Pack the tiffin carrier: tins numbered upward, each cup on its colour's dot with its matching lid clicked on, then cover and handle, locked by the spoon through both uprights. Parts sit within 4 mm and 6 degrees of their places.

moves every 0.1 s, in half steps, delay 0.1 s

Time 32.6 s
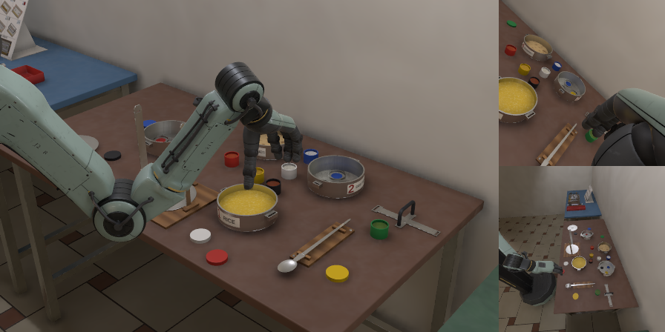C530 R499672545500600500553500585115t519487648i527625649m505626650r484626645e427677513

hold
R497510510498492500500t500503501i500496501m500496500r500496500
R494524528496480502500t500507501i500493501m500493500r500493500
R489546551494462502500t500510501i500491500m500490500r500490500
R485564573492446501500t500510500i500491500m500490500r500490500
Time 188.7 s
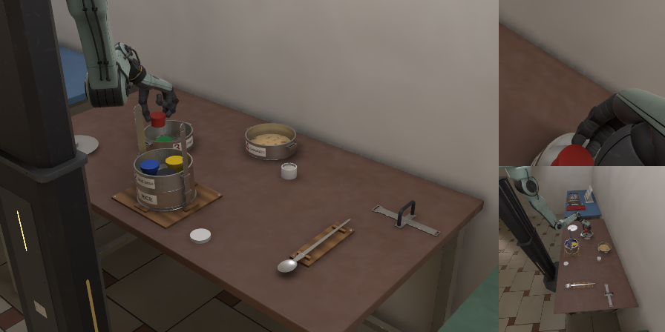C530 R415728737500600499581501558049t519520649i531588650m507587650r486551567e401660631

R500500500
hold
R500518502500500498500
R502540500498500498500
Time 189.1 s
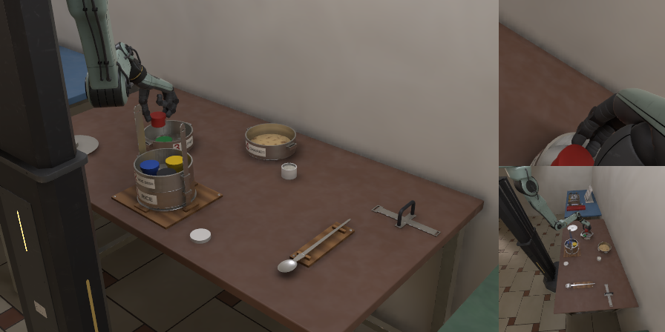C530 R415730737500600499581501558049t519520649i531588650m507587650r486551567e401660631

R502554500498500498500
R500556500
R498544500
R500526500
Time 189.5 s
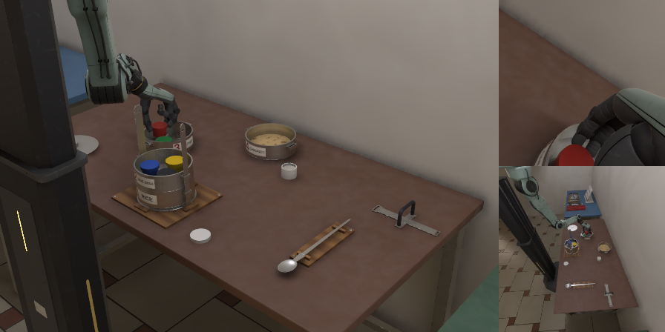C530 R415740737501600498581501558049t519520649i531588650m507587650r486551567e401659635

R500512498
R500506498
hold
hold
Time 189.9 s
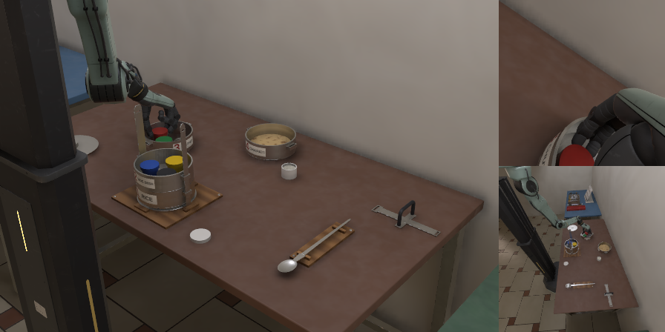C530 R415743737501600499581500558049t518520649i531587650m507587650r486551567e401659635

Rt501509499i499495500m501496499
Rt500504500i500498500m500498500
Rt500499500i500500499m499500500
Ri500501500m500501500
Rt500499500i500501500m500501500
Ri500501500m500501500
Rt500498500i500502500m500503500
Rt500496500i500504500m500505500
Ri500504500r500499501
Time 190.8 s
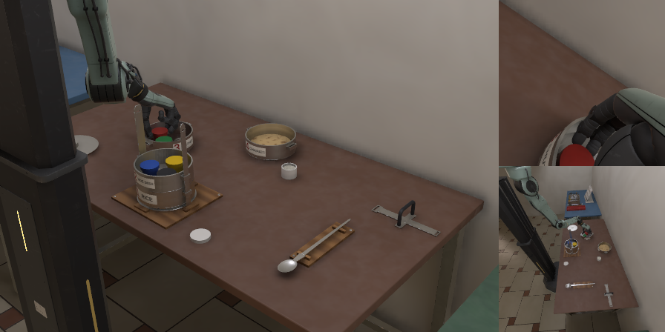C530 R415743737501600498581500558056t518516649i532591650m507592650r486551567e401659635

Rt501500500i499504500m501503500r500498506
R500498500t501503500i499502500
R500486500r500499507
R500472500r501499506
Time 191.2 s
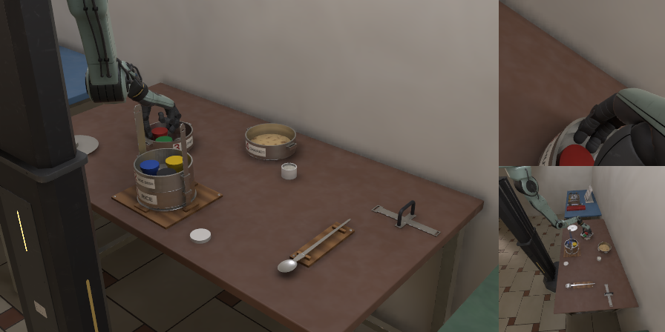C530 R415741737501600499581500558058t519517649i531594650m508594650r486549575e401659635

R500456500r501499505
R500444500
R500450500
R500462500t501501500r500500501
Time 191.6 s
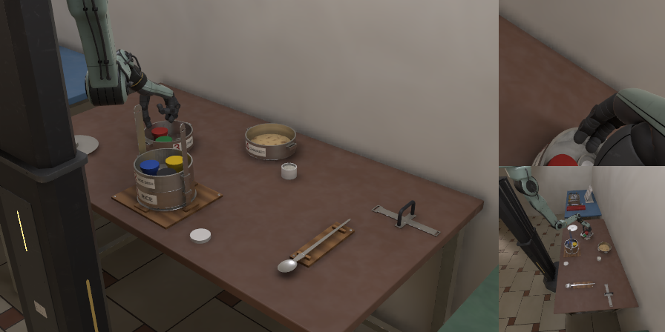C530 R415730737501600499581500558058t519517649i531594650m508594650r487548579e401660632

R500478500
hold
hold
hold
R511498487500494500500t500499500m500501500
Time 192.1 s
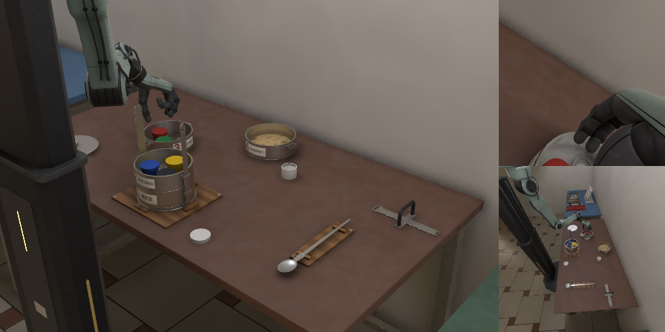C530 R415728737501600499581500558057t519518649i531594650m508594650r487548580e401660631

R526496470500484500500t500496500i500503500m500503500
R546494445500472500500
R559492424500462500500
R563492420500462500500
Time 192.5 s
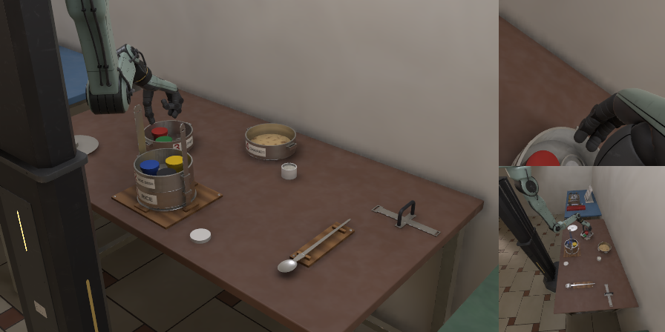C530 R422727728501600498571501570063t519515649i531597650m508597650r487548580e405664615

R559492428500464500500
R554494433500466500500
R550496437500468500500
R550494439500470500500
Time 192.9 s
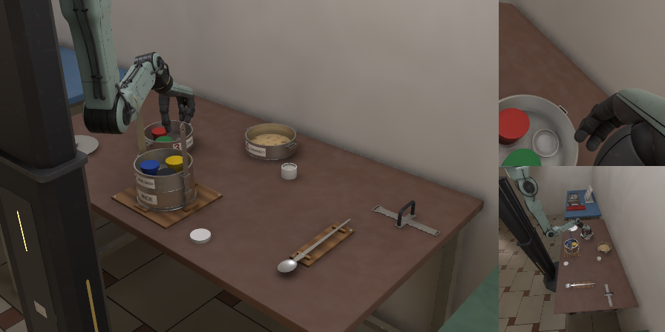C530 R435725712501600499549501587064t519514649i531597650m508597650r487548580e404666599

R550494439500470500500
R548494439500468500500
R548494439498470500500
R548494441498470500500
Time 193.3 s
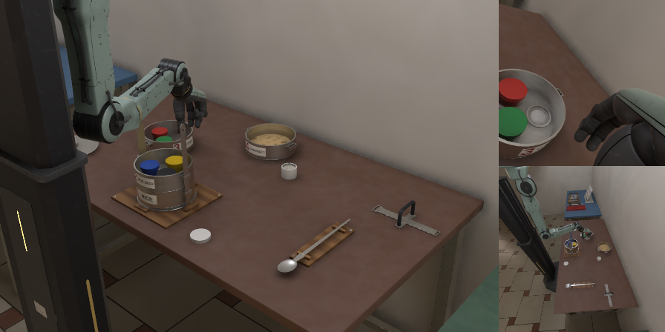C530 R446724698501600500527500596064t519514649i531597650m508597650r487548580e401666592

R550494439498468500500
R552496433498466500500
R556494431498466500500
R557494427498464500500
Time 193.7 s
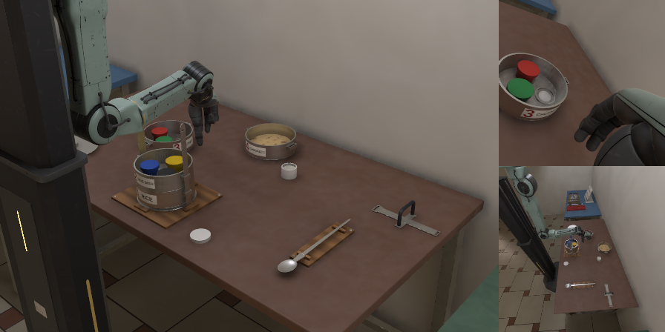C530 R457722684501600500502500600064t519514649i531597650m508597650r487548580e400666594

R555496423496462500500
R553500417496462502500
R544510403496472502500
R529520386496488500500
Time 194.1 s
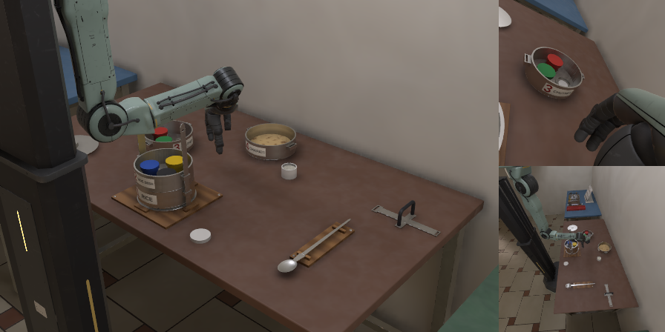C530 R470722664500600501473499596064t519514649i531597650m508597650r487548580e405666598

R504532378496502500500
R484540379494512500500
R475540386494514500500
R475538394494514502500
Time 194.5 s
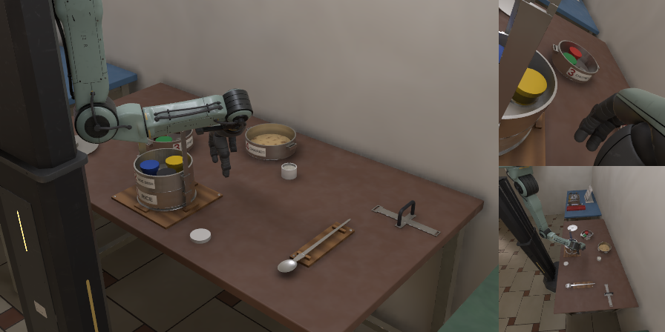C530 R468729637501600501478499598064t519514649i531597650m508597650r487548580e395665596

R474534398
R472530398494500500500
R468528398494496500500
R466526400494494502500
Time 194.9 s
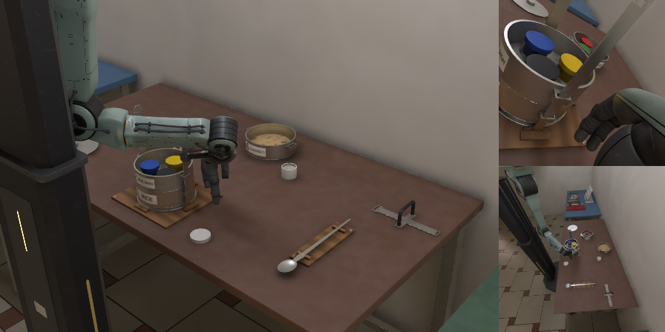C530 R464735618501600501481499598064t519514649i531597650m508597650r487548580e389665600

R468522406494494502500
R475518426496496504500
R483514449496496504500
R492506473
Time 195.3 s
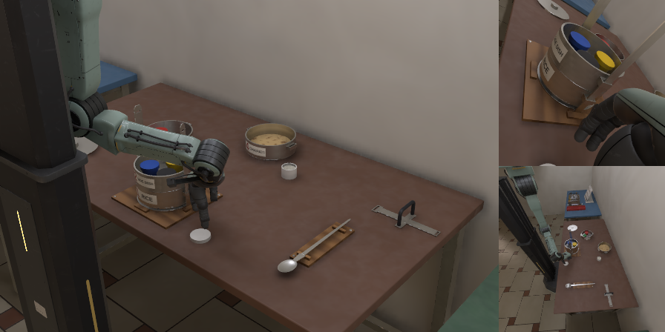C530 R457739600501600502478499598064t519514649i531597650m508597650r487548580e391665603

R497502492
hold
hold
R500518498t500502500i500499500m500499500
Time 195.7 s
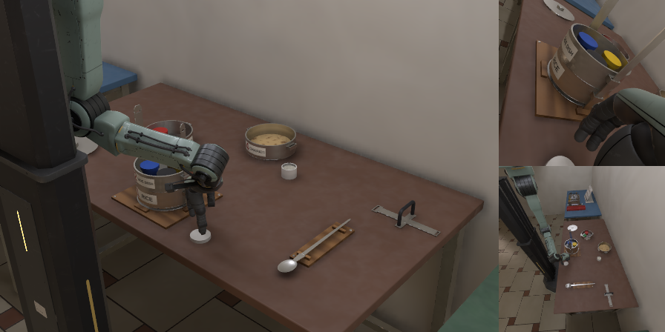C530 R457740598501600500477500597064t519514649i531597650m508597650r487548580e392665603

R500534498498500500500
R500538498
R498534498498500500500
R498530498
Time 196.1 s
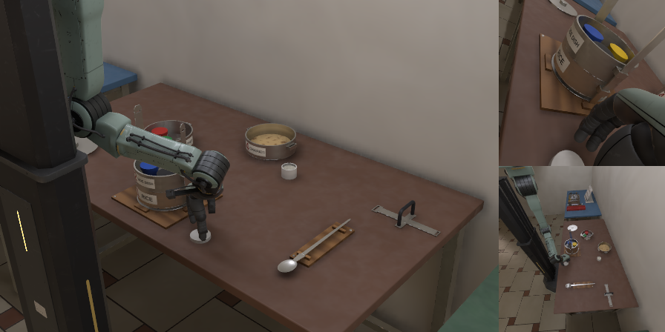C530 R457747597500600499477501597062t519516649i531597650m508596650r487548580e393665603

R500524500
R500512500
Rt500501500i500498500m500498500
R500508500t500504500i500495500m500495500
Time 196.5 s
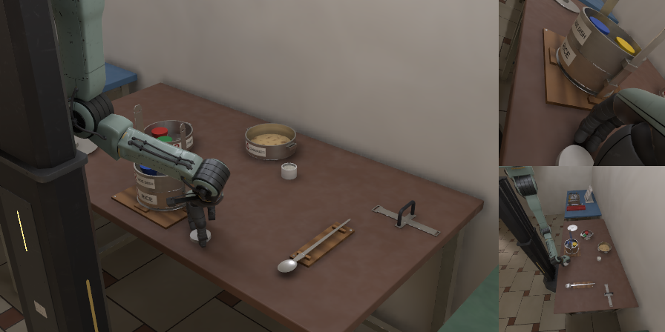C530 R456750597500600499477501597061t519516649i531596650m508596650r487548580e394665602

hold
Rt500504499i500495500m500495500
Rt500505499i500495500m500495500
Rt500504500m500495500
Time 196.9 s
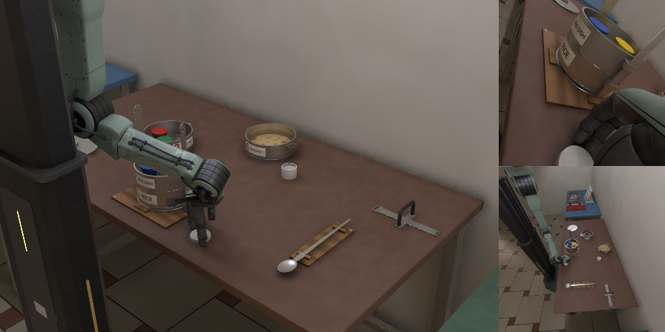C530 R456750598500600500477500597054t520520649i531595650m508591650r487548580e394665602

Rt500499500i500495500m500501500
Rm500501500
Ri500495500
hold
hold
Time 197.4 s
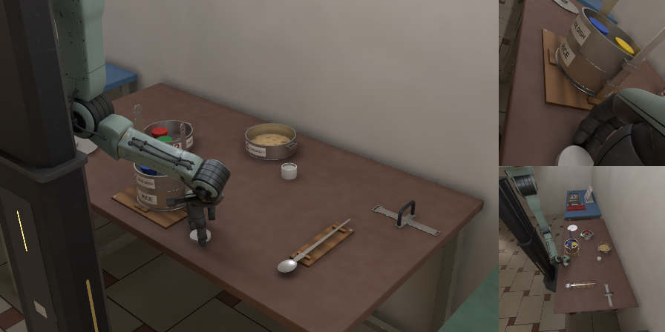C530 R456750598500600500477500597054t520519649i531595650m508591650r487548580e394665602

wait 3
Rt500503500i499498500m500499500
Rt500507499i499496499m500497499r500500498
Rt500510499i499495499m500496499r500500496
Rt500508499
Ri500495500m500495499r500500496
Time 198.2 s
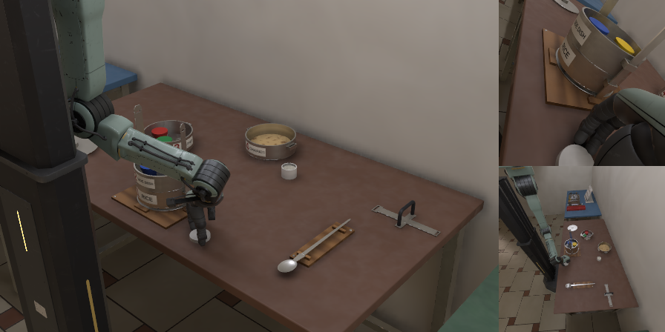C530 R456750598500600499477501597050t520523648i530593649m508591649r487548576e394665602

Rr500500497
Rm500494499r500500497
R502504498t500507499r500500497
R504488500
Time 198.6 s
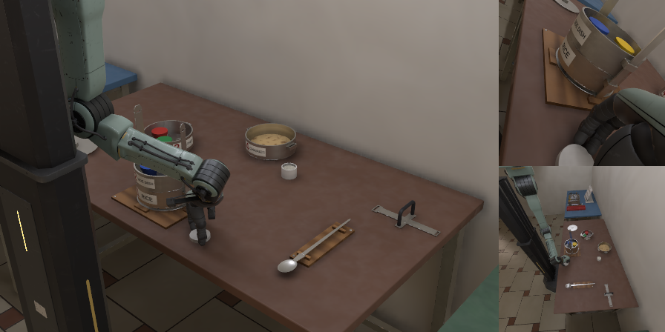C530 R457750597500600499477501597049t520523648i531591650m508590649r487548572e394665602

R509470509m500493499r500501497
R528468536498504500500
R548478563500508500500
R567484580500508500500t500508499r499501498
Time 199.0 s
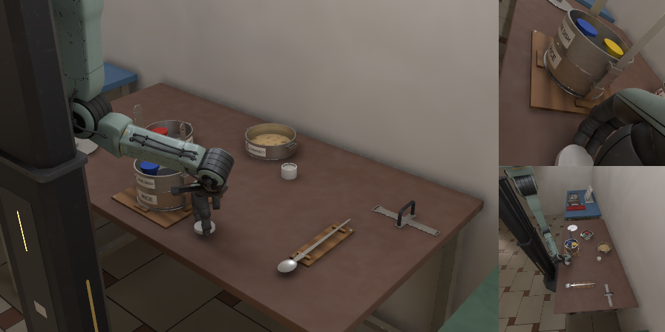C530 R464744607500600498481502598049t520523648i531590650m508590650r487549569e394665601

R576486591502508500500
R580486597502510498500
R582484599502510498500r500502499
R582484601504510498500
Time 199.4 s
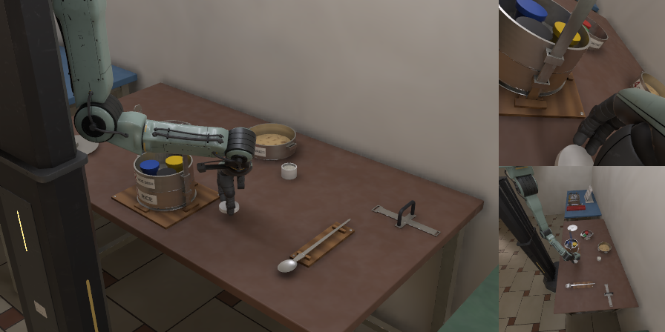C530 R482741629499600497487503599049t520523648i531590650m508590650r486551567e405666598

R582484601504510498500
R582484599504510498500
R582484599504510498500
R582484599502512498500
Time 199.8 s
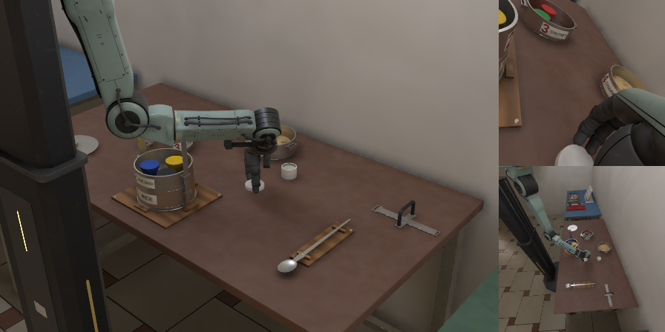C530 R500738651499600497495503600049t520523648i531590650m508590650r486552567e423664602

R582484599502510498500
R578484595502510498500
R573484589502510498500
R556488568
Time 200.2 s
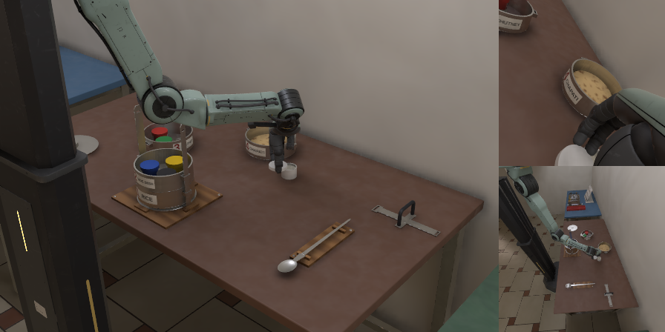C530 R515735669499600497501503600049t520523648i531590650m508590650r486552567e441658611

R537492544502504498500
R519494521
R506496504502502498500
hold
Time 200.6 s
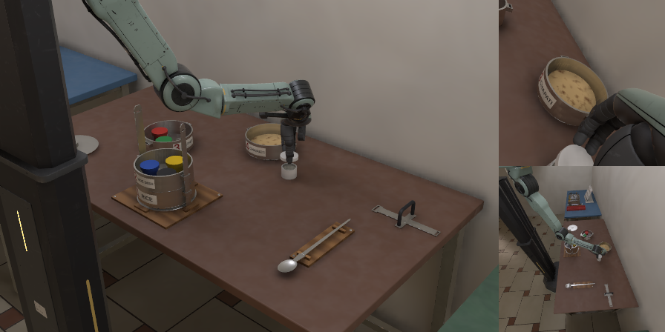C530 R520734675499600498503502600049t520523648i531590650m508590650r486552567e447655615

hold
R502522500
R502542502
R500542500
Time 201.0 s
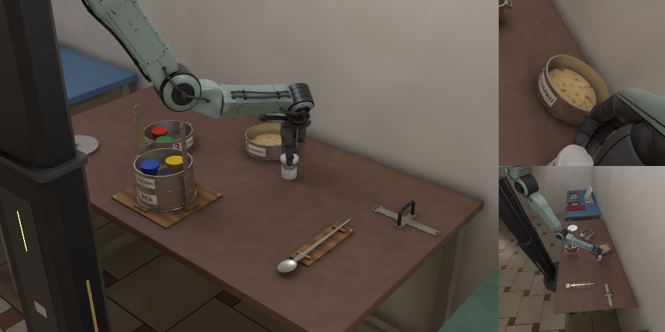C530 R520738675500600498504502600049t520523648i531590650m508590650r486552567e448654615

R500532500
R498526500t499508499
R498522500
R498516498
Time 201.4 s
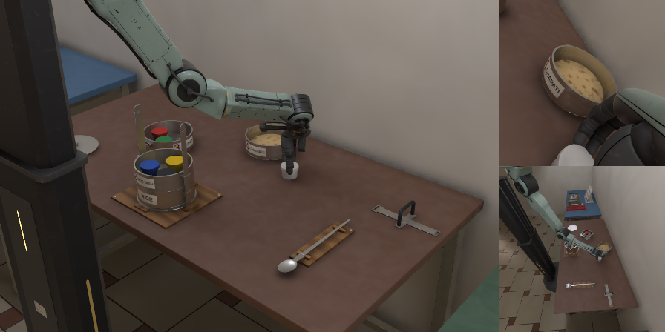C530 R520744675500600499504501600049t520522648i531590650m508589649r486552567e451653616

hold
hold
Rt500518497i500494499m500490498r500499502
Rt501531493i499488498m499484496
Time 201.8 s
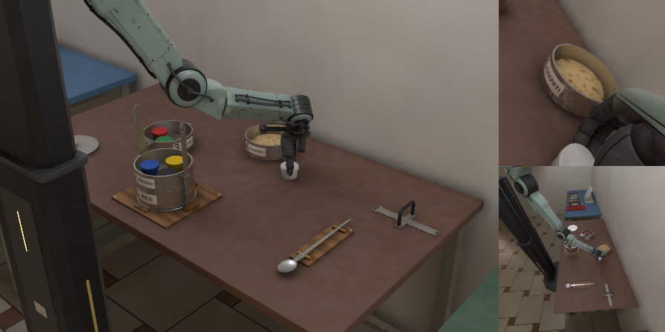C530 R520744675500600498504502600048t520523648i531590649m508589649r486551568e451653616

Rt502538489i498484497m499481494
Rr500500499
R498516500t502537489i498484497m500480494
R498520500
